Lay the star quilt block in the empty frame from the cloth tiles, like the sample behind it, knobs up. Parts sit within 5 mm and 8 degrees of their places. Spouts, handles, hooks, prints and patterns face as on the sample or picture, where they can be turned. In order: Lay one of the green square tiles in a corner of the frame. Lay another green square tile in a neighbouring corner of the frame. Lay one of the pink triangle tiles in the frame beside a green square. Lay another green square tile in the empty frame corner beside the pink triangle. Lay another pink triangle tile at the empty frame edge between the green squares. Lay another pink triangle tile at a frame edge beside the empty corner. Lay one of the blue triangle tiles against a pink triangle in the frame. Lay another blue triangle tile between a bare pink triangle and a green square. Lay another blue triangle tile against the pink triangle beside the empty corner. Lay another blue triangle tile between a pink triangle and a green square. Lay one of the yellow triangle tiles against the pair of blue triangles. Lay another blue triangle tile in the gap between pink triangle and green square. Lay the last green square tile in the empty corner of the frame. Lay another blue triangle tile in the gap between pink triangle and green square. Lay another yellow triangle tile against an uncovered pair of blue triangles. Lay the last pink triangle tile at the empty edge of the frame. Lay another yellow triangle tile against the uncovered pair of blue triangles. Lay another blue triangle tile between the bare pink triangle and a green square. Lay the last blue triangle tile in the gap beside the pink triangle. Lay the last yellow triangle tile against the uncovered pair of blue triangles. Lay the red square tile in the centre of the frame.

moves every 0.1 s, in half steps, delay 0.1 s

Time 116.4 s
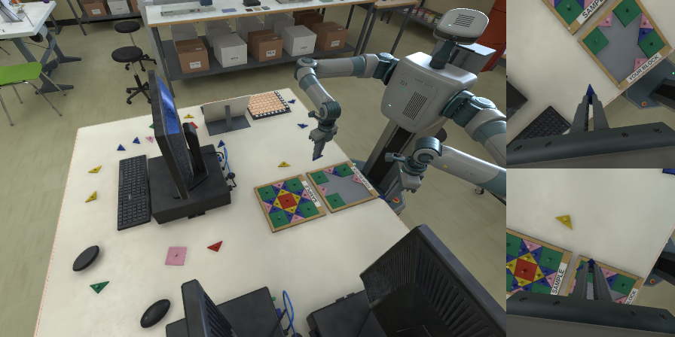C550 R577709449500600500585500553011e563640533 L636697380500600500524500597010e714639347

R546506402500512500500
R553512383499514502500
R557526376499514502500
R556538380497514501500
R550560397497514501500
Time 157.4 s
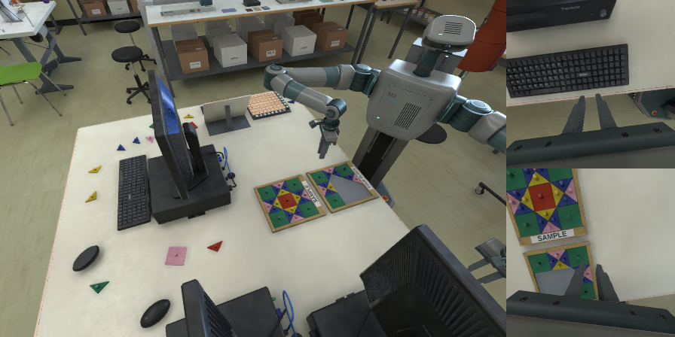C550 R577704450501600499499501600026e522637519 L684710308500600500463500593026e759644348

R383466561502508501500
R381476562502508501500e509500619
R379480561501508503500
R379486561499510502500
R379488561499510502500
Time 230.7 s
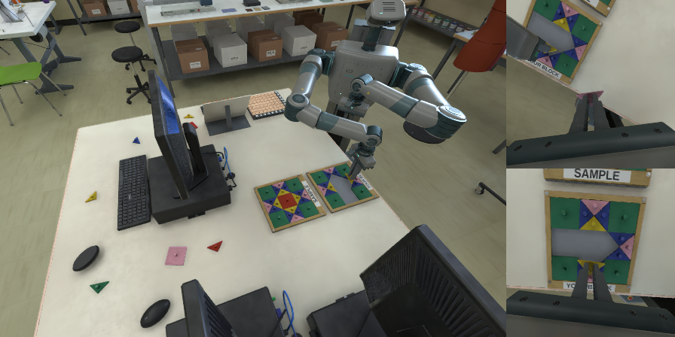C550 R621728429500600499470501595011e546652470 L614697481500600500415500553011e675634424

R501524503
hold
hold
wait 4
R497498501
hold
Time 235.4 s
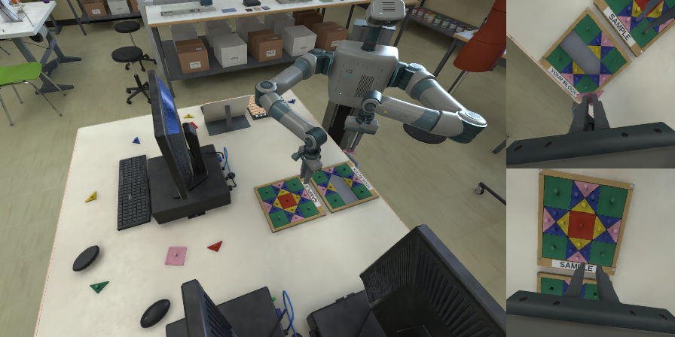C550 R553719417501600500466500594026e510647492 L615699444500600501402500521011e697638421

R371498479 L506530370497468501500
R371498479 L505538374497468501500
R371498479 L505550378497466501500e509528499
R371498479 L504566386498466499500
R377498479 L503580401496466500500
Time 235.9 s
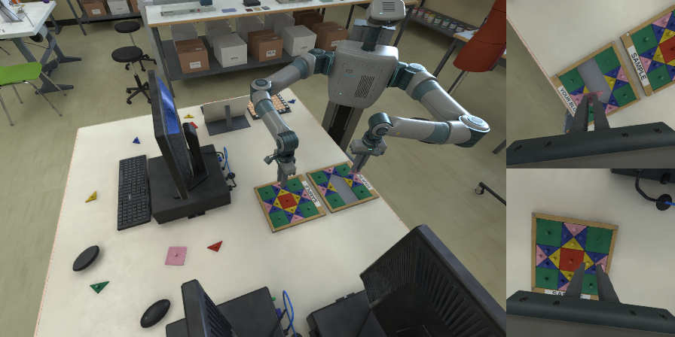C550 R526719412501600500466500594026e506647495 L616707417500600501400500496011e701644421

R389498482 L502594422496466500500
R417498488 L500594444497466501500
R453496495 L501588468497466501500
R481498499 L501570485497472501500
L499552497497480501500
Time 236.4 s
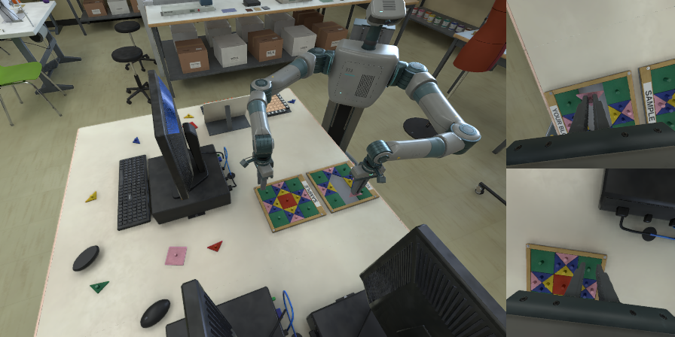C550 R507719409501600500466500594026e507647495 L617726403500600501404500472011e700654422

L500532500
L499518502
hold
hold
hold
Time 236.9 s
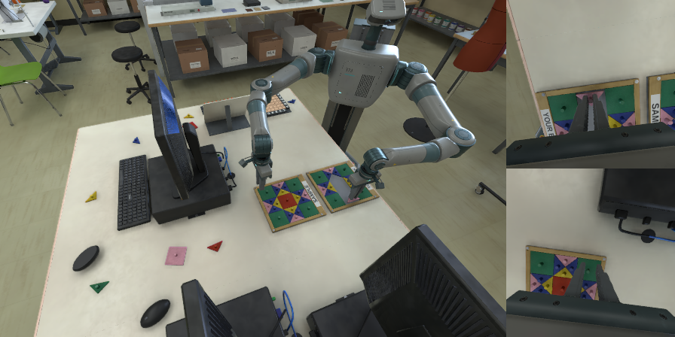C550 R507719409500600500466500594026e507647495 L617732402500600500406500466011e700657422

hold
hold
R504496501
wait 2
L502506501
L500514500501500498500
L503518499
L503514499
hold
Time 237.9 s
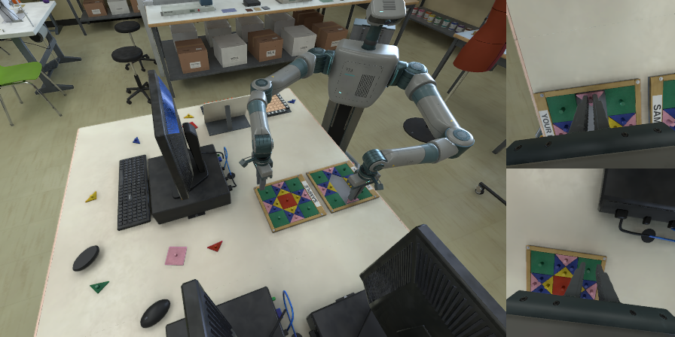C550 R507719409500600500466500594026e507647494 L616734402501600500406501466011e699659422

hold
hold
L502498501500500500510
L502498501500500500506
hold
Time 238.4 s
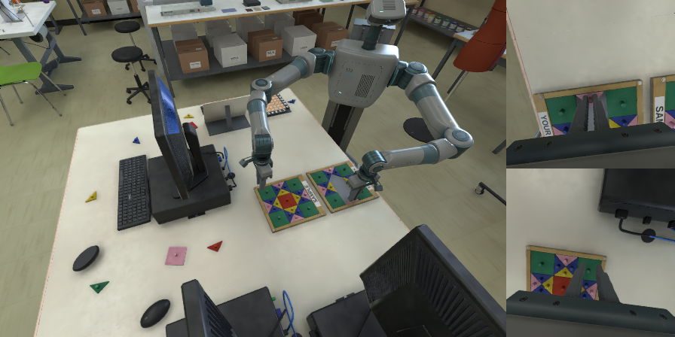C550 R507719409500600500466500594026e507647494 L617735402501600500406501466021e699659422

hold
R502494505 L502494501
R500474523 L502472501
R498448544500502500500 L499444502499502502500
R494430562498504499500 L494408511499508502500
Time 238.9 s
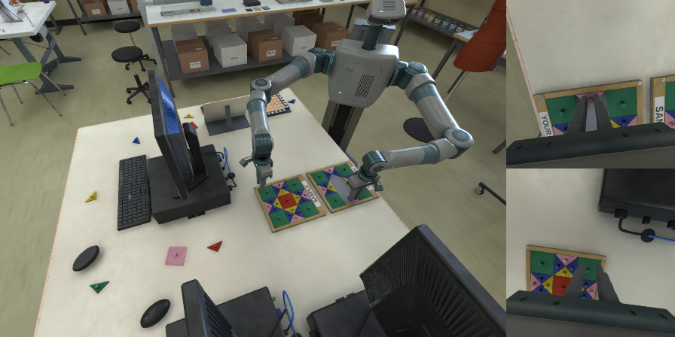C550 R507717410500600500466500594026e504645497 L617733402501600500406501466017e699657422

R495426571 L485382524500514500509
R493430576500504500500 L471374543500518500500e470434495
R494436579503506499500 L457380558501520498500e456434496
R492442583 L443398577500520500500e447442499
R493452587501506498500 L431418592500520500500
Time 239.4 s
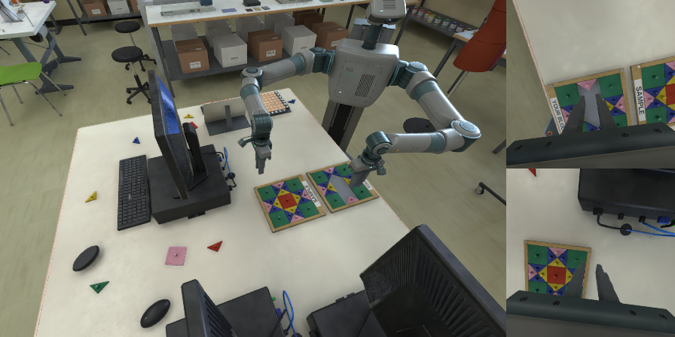C550 R505703425500600499469501595026e493638512 L611709409500600500403500476026e694644421

R491462591 L423436601500518500500
R494476590500504500500 L418452610500520500500
R495486564 L417468612502520501500
L417478612502520501500e399484518
L425488602502518501500
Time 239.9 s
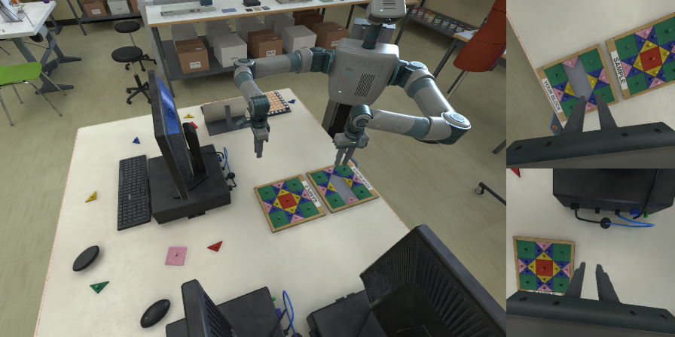C550 R503697442500600498472501596026e486637526 L594698430500600500400500490026e677639423

L438492586500518500500
L460494555
L482496530
R503498503
hold
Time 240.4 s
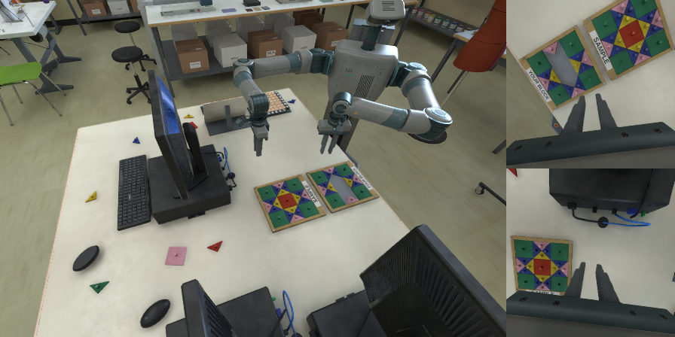C550 R503697442500600499472501596026e486637526 L584697444501600500400501499026e666637425

hold
hold
B499500500
B494498501
B487496503
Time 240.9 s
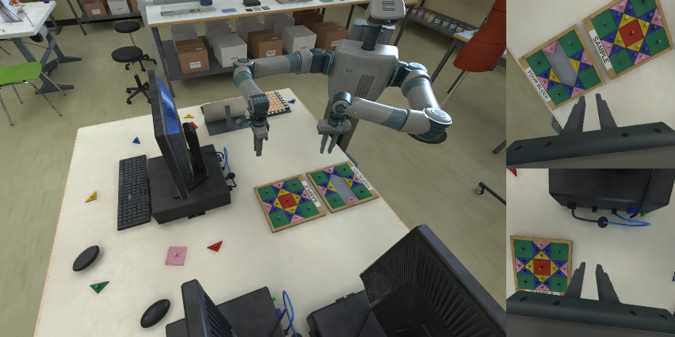C550 R503697442500600499472501596026e486637527 L584697444500600500400500500026e666637426

B480493504
B474491505
B467488506
B461486507
B456485508
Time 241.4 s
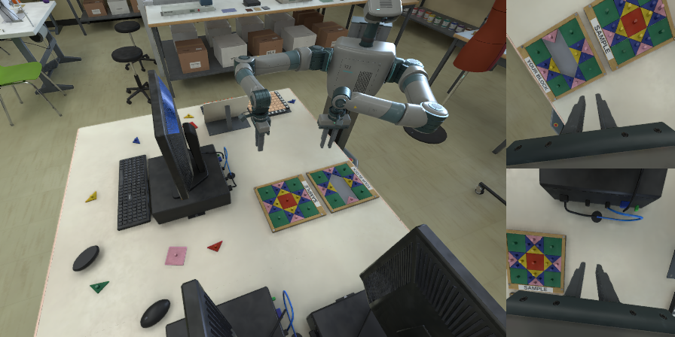C550 R506697454500600499470501595026e487637540 L586697457500600500400500498026e669637443

B451483509
B446481510
B442480511
B439479512
B436478512
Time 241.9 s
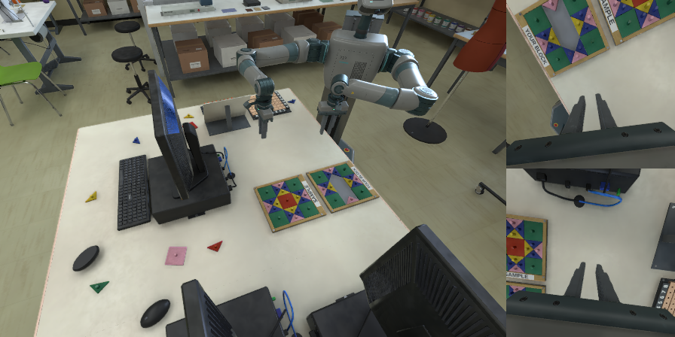C550 R510697479500600499467501594026e488637564 L591697485500600500400500494026e675637475

B434477513
B432476513
B431475513
B431475513
B431476513
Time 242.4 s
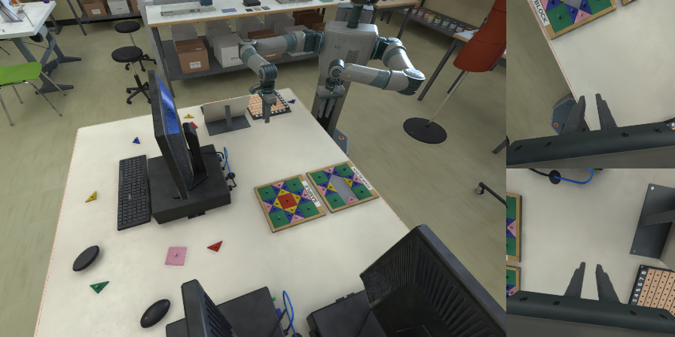C550 R515697511500600499462501593026e489637595 L595697521500600500401500489026e679637515

B432476512
B434477512
B437478512
B440479512
B443480511
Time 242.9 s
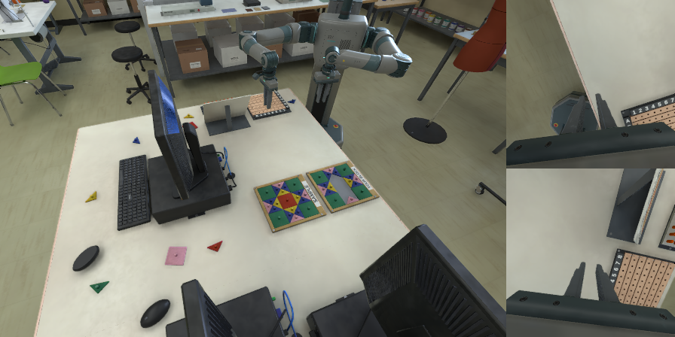C550 R518697542500600499458501591026e488637625 L597697556500600500401500485026e682637553

B448482510
B452484509
B458485508
B463487507
B469489506
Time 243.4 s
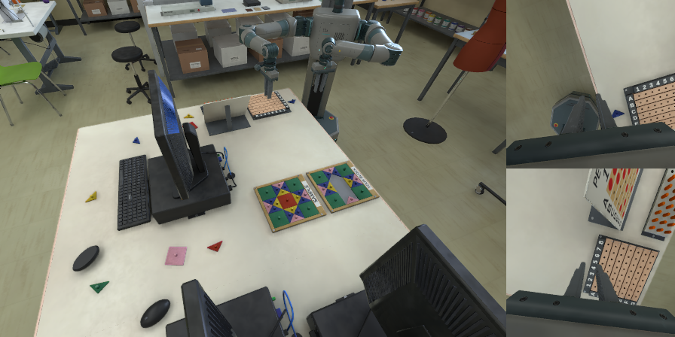C550 R519697566500600499455501589026e486637646 L598697582500600500402500481026e683637581

B475492504
B482494503
B489496502
hold
B499495500
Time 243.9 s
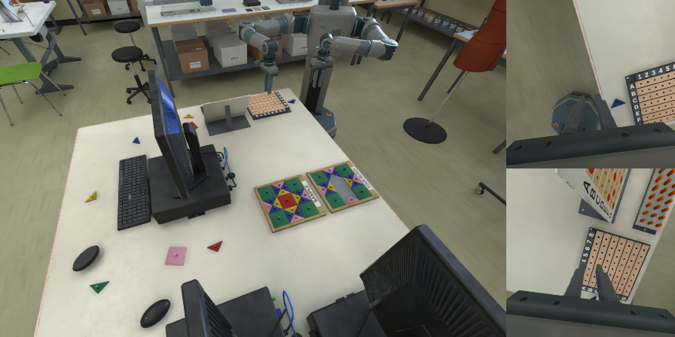C550 R519697575501600499454501589026e486637653 L598697593500600500402500480026e682637590

B499488501
B497478502
B496469501
B494460501
B493453502
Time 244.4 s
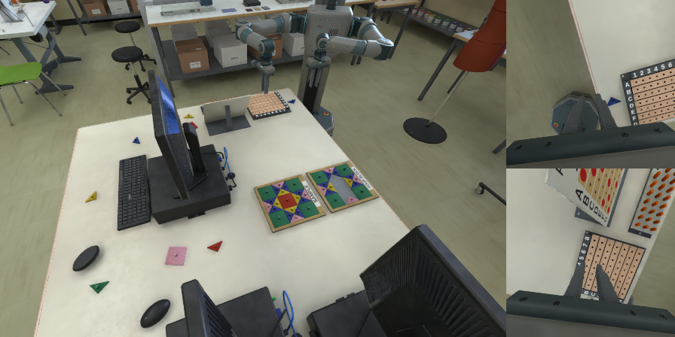C550 R510697577500600499453501588026e473637657 L589697595500600500402500480026e670637594

B493447503
B492442503
B492437503
B491434503
B491432503
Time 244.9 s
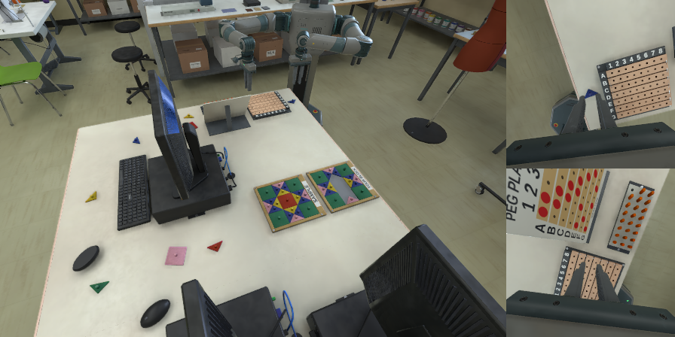C550 R482697585500600499452501588026e443637664 L560697604500600500402500479026e641637604

B490432503
B491432503
B491434503
B492437503
B492442503
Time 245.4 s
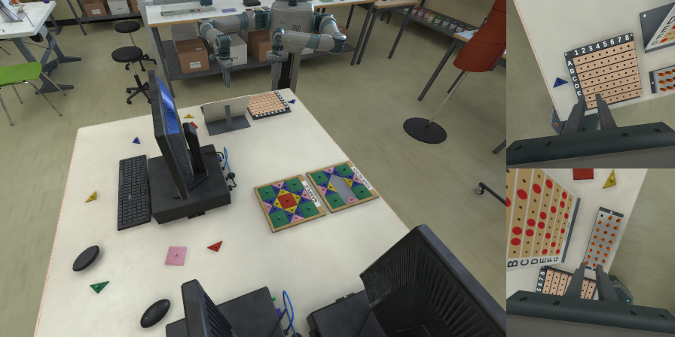C550 R448697594501600499451501587026e410637672 L526697613500600500403500477026e608637614

B493447502
L504498501 B494454502
B495461502
B495469502
B497478501
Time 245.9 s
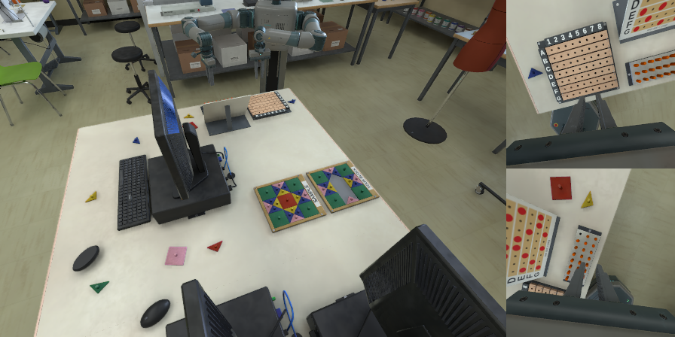C550 R425697599501600499451501587026e387637677 L503697620501600500403501477026e586637621

B498487500
B500494500
B503495501
B509490503
B515481504
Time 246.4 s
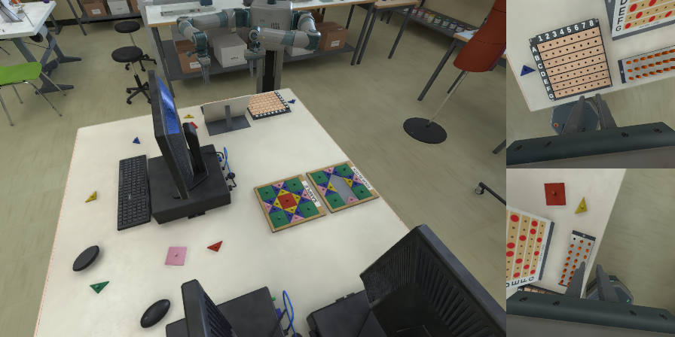C550 R420697600500600499450501587026e382637676 L498697620500600500403500476026e581637620

B521474506
B526467507
B531462508
B535457509
B538454510
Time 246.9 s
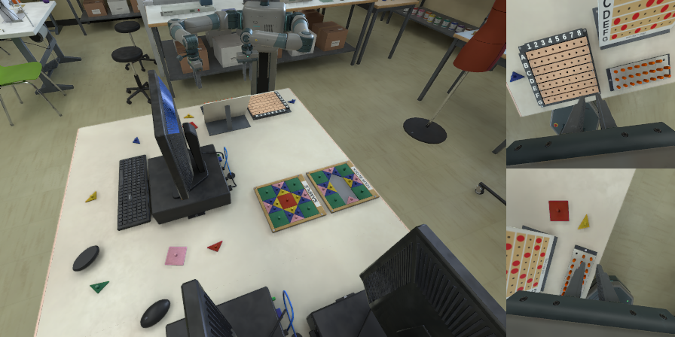C550 R405697586501600499448501586026e365637660 L483697608500600500403500474026e565637610

B540450511
B542447512
B544446512
B545445512
B544446512
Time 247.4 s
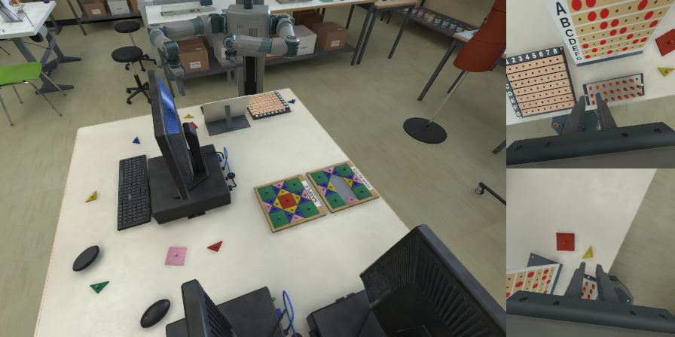C550 R383697561501600499445501583026e338637633 L459697587500600500405500470026e541637592

B543447512
B541449511
B539452510
B535457509
B531462508
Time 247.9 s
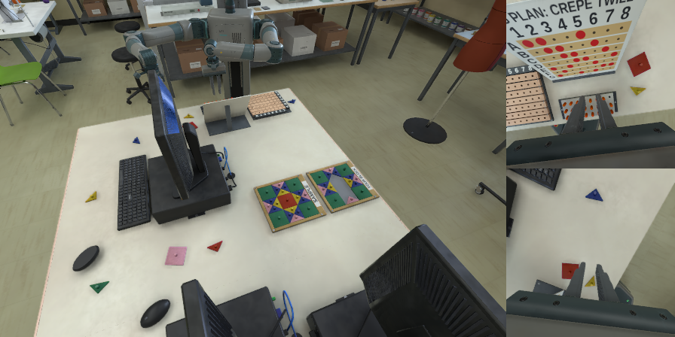C550 R361697536501600499441501581026e314637607 L436697565501600500406500466026e519637574

B526467507
B522473506
B516480505
B511487503
B505494501
